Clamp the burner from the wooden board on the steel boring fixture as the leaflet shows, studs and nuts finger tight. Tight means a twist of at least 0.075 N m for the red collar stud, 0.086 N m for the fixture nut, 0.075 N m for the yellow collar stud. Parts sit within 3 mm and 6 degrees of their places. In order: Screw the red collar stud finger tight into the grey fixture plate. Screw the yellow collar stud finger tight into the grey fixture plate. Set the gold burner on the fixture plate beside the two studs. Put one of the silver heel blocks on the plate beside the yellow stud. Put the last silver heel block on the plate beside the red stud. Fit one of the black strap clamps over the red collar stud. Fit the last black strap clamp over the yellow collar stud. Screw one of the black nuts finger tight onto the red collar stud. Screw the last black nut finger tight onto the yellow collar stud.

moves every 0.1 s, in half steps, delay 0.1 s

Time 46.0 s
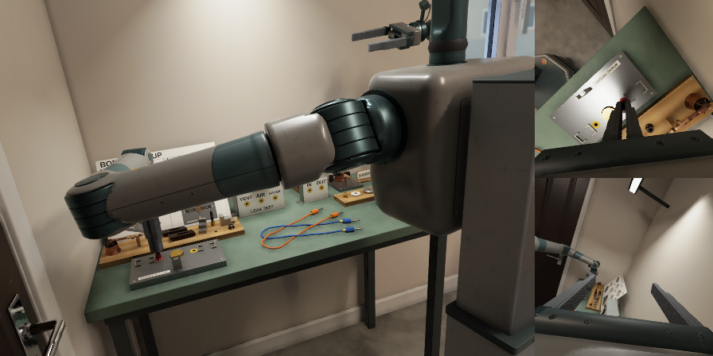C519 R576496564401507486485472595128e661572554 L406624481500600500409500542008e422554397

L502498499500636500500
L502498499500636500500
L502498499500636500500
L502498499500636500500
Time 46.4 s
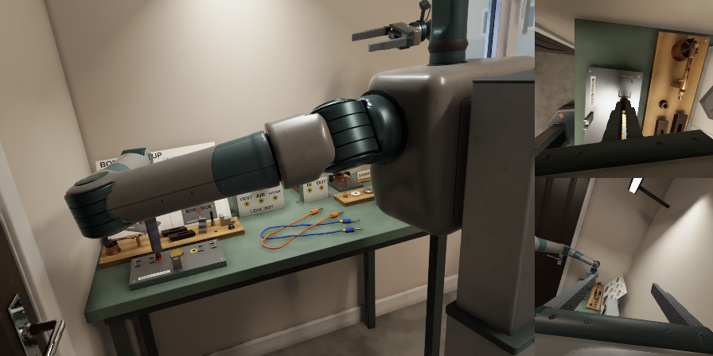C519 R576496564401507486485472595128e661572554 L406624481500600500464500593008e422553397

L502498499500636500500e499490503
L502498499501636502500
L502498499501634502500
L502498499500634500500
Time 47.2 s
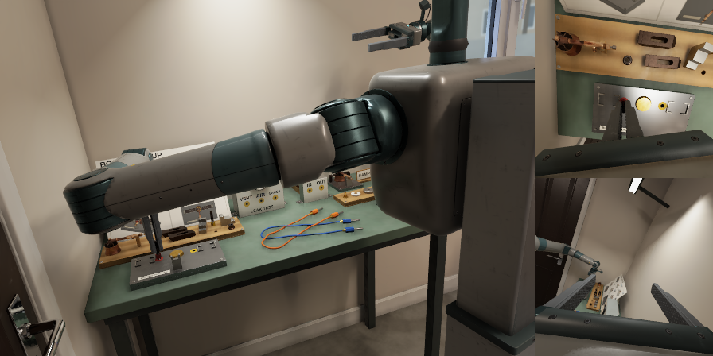C519 R576496564401507486485472595128e661572554 L406625481500600500593500537008e421552397

L502498499500636500500
L502498499500634500500
L504498499500634500500
L504498499500634500500
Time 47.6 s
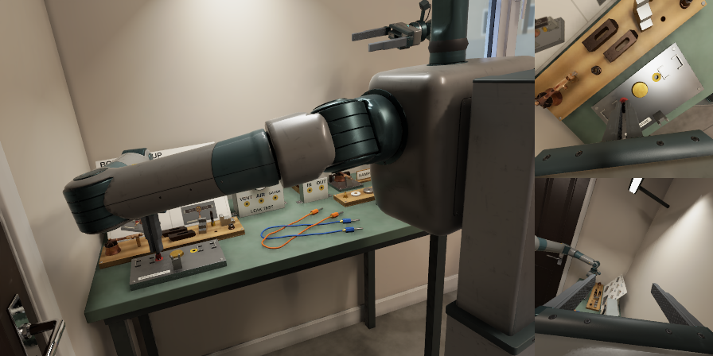C519 R576496564401507486485472595128e661572554 L406625481500600500592500461008e421551397

L504498499500636500500e498494507
L504498499500636500500
L504498499500636500500
L504498499500636500500
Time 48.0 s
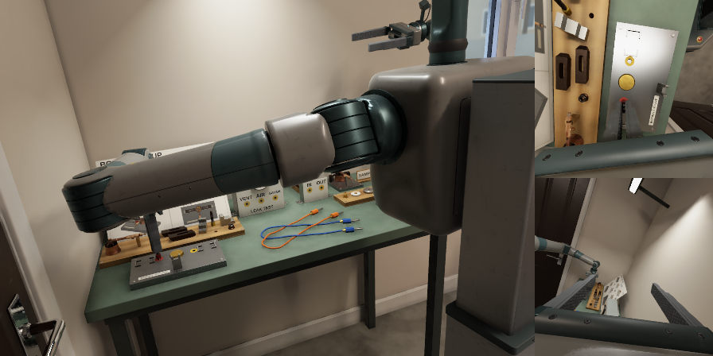C519 R576496564401507486485472595128e661572554 L406625481500600500539500408008e421550397

L504498499500636500500
L504498499500636500500
L504498499500636500500
L504498499500636500500
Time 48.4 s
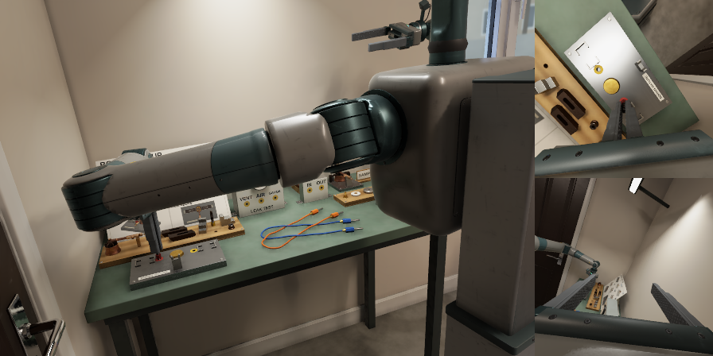C519 R576496564401507486485472595128e661572554 L406625481500600500462500407008e421550397

L504498499500634500500e498492507
L504498499500628500500
L504498499500592500500
hold
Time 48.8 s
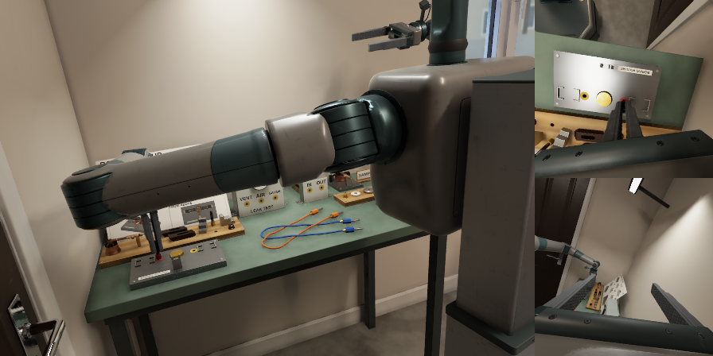C519 R576496564401507486485472595128e661572554 L406625481500600500409500458008e421549397

L504498499500518500500
hold
hold
hold
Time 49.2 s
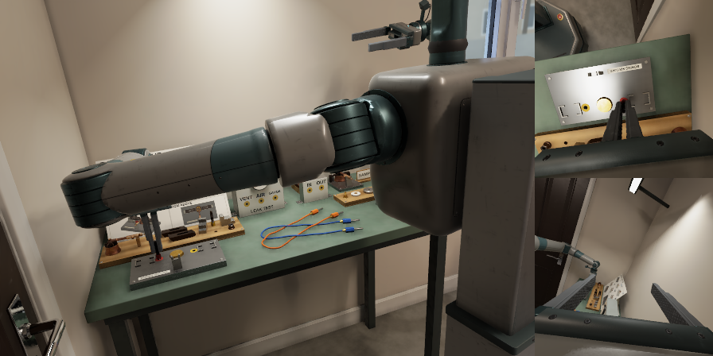C519 R576496564401507486485472595128e661572554 L406625481500600500404500472008e421549397

L504498499500500500511
hold
hold
hold
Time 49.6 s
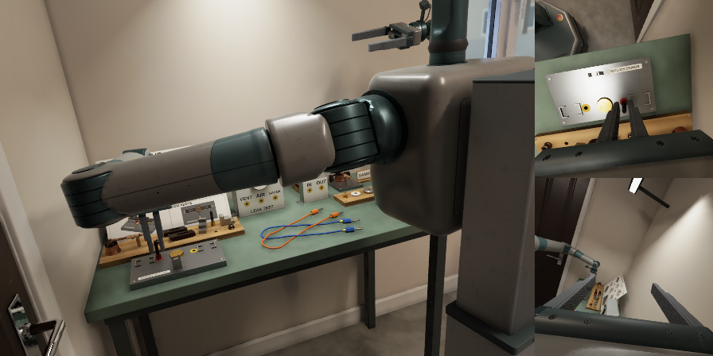C519 R576496564401507486485472595128e661572554 L406625481500600500404500472019e421549397

L501498497500476500500
L501498497500434500500
L501498497500396500500
L502498499500374500500
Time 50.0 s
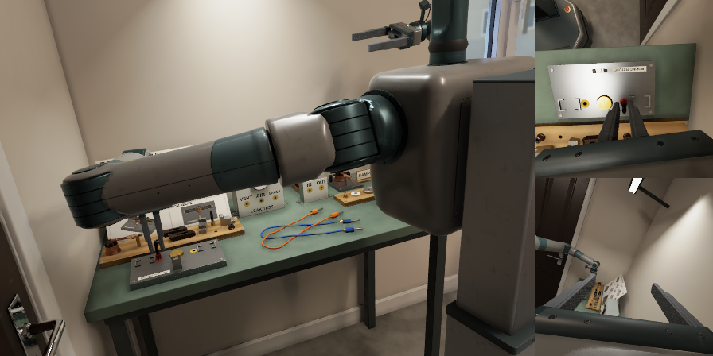C519 R576496564401507486485472595128e661572554 L406625481500600500416500446019e421549397

L502498499500368500500
L502498499500366500500
L500498500500364500500
L502498499500364500500
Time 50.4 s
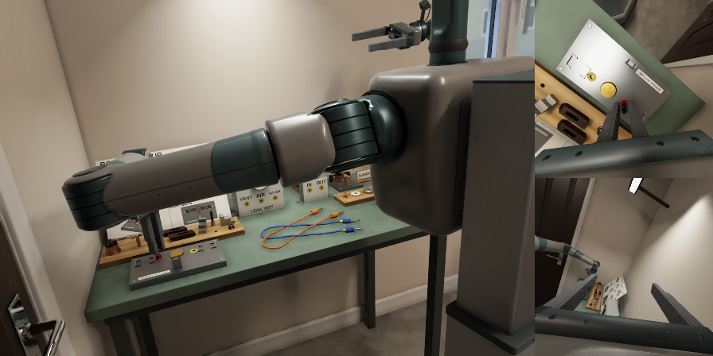C519 R576496564401507486485472595128e661572554 L406625481500600500477500403019e421550397

L501498497500364500500e500498504
L501498497500366500500
L501496497500366500500
L502498499500366500500
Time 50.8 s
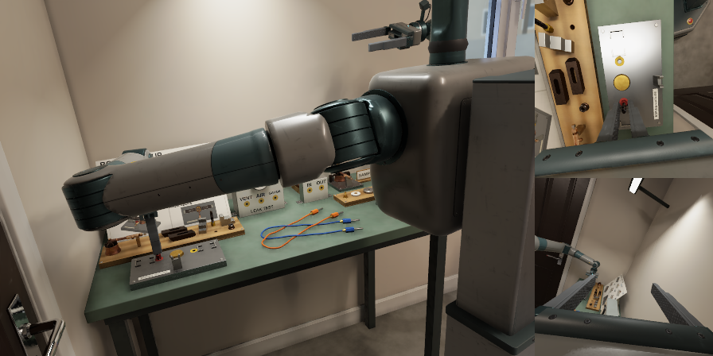C519 R576496564401507486485472595128e661572554 L406625481500600500552500415019e421550397

L502498499500364500500
L502498499500364500500
L501498497500364500500
L502496499501366502500
